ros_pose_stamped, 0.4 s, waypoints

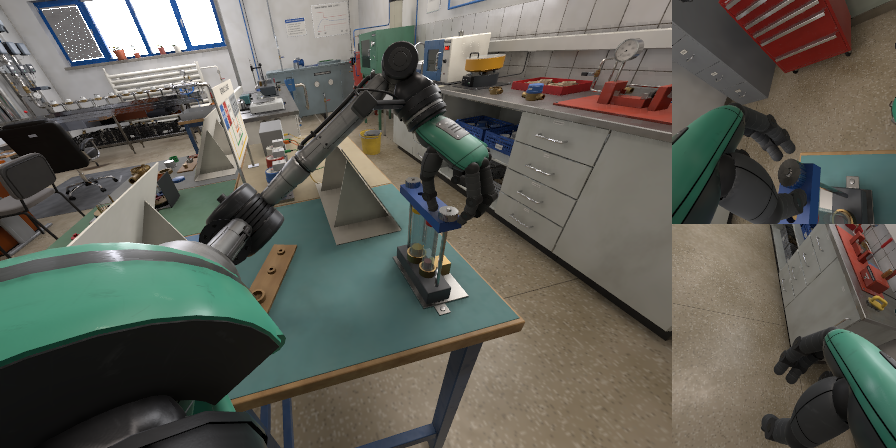R 521 -302 339, -1 0 -100, 86 50 -1, 41, tips 15 19 124, 24 75 125, 6 74 125, -10 40 66, -21 39 59. L 469 225 220, 1 -4 -100, -2 100 -4, 37, tips 15 -20 124, 24 -72 126, 6 -72 125, -10 -41 60, -21 -40 55. Base. Head 49 29. Camera 127 68 449, 49 66 -57, 75 -66 -11
right_pose: {position: {x: 0.5208, y: -0.3016, z: 0.3388}, orientation: {x: -0.499, y: -0.867, z: 0.003, w: 0.004}}
right_gripper: {position: 0.0407}
right_thumb: {thumb_x: 0.0145, thumb_y: 0.0190, thumb_z: 0.1243}
right_index: {index_x: 0.0241, index_y: 0.0750, index_z: 0.1251}
right_middle: {middle_x: 0.0057, middle_y: 0.0744, middle_z: 0.1253}
right_ring: {ring_x: -0.0095, ring_y: 0.0401, ring_z: 0.0656}
right_little: {little_x: -0.0211, little_y: 0.0390, little_z: 0.0594}
left_pose: {position: {x: 0.4694, y: 0.2247, z: 0.2204}, orientation: {x: -0.010, y: 1.000, z: -0.022, w: 0.003}}
left_gripper: {position: 0.0372}
left_thumb: {thumb_x: 0.0151, thumb_y: -0.0198, thumb_z: 0.1242}
left_index: {index_x: 0.0242, index_y: -0.0716, index_z: 0.1256}
left_middle: {middle_x: 0.0059, middle_y: -0.0725, middle_z: 0.1254}
left_ring: {ring_x: -0.0097, ring_y: -0.0411, ring_z: 0.0603}
left_little: {little_x: -0.0215, little_y: -0.0400, little_z: 0.0548}
base: {forward: 0.0000, left: 0.0000, turn_left: 0.000}
head: {pan: 0.856, tilt: 0.508}

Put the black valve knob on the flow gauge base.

right_pose: {position: {x: 0.5208, y: -0.3015, z: 0.3388}, orientation: {x: -0.499, y: -0.867, z: 0.003, w: 0.004}}
right_gripper: {position: 0.0409}
right_thumb: {thumb_x: 0.0146, thumb_y: 0.0191, thumb_z: 0.1243}
right_index: {index_x: 0.0241, index_y: 0.0756, index_z: 0.1256}
right_ring: {ring_x: -0.0096, ring_y: 0.0402, ring_z: 0.0647}
right_little: {little_x: -0.0207, little_y: 0.0382, little_z: 0.0588}
left_pose: {position: {x: 0.4708, y: 0.2239, z: 0.2358}, orientation: {x: -0.010, y: 1.000, z: -0.022, w: 0.003}}
left_thumb: {thumb_x: 0.0151, thumb_y: -0.0201, thumb_z: 0.1242}
left_index: {index_x: 0.0237, index_y: -0.0723, index_z: 0.1257}
left_middle: {middle_x: 0.0060, middle_y: -0.0726, middle_z: 0.1254}
left_ring: {ring_x: -0.0097, ring_y: -0.0398, ring_z: 0.0660}
left_little: {little_x: -0.0209, little_y: -0.0382, little_z: 0.0580}
base: {forward: 0.0000, left: 0.0001, turn_left: 0.000}
